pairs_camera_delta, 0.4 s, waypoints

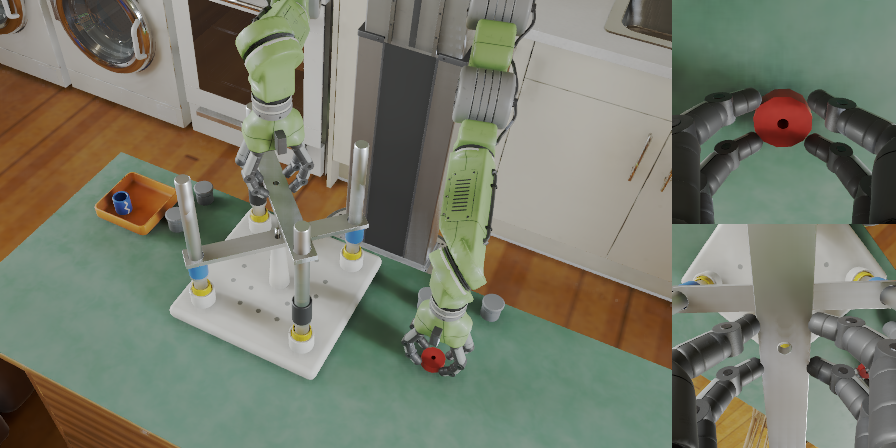R -100 -71 1126, -3 68 73, 95 -22 24, 32, tips 18 -23 146, 18 25 146, -18 25 146, -18 -23 146. L 177 238 1221, -4 68 73, 89 35 -28, 32, tips 18 24 146, 18 -24 147, -18 -24 147, -18 24 146. Base. Camera 1081, 4 -68 -74

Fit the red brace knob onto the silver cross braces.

R: position x=-3 y=+53 z=+58 rotation rx=+0.0 ry=+0.3 rz=+0.3 grip=-15 thumb thumb_x=+0 thumb_y=+19 thumb_z=-7 index index_x=+0 index_y=-26 index_z=-10 middle middle_x=+0 middle_y=-26 middle_z=-10 ring ring_x=+0 ring_y=+26 ring_z=-10 | L: position x=+0 y=+3 z=+4 rotation rx=+0.1 ry=-0.4 rz=-0.3 grip=-8 thumb thumb_x=+0 thumb_y=-4 thumb_z=+0 index index_x=+0 index_y=+5 index_z=+0 middle middle_x=+0 middle_y=+5 middle_z=+0 ring ring_x=+0 ring_y=-4 ring_z=+0 | base forward=+0 left=+0 turn_left=+0.0
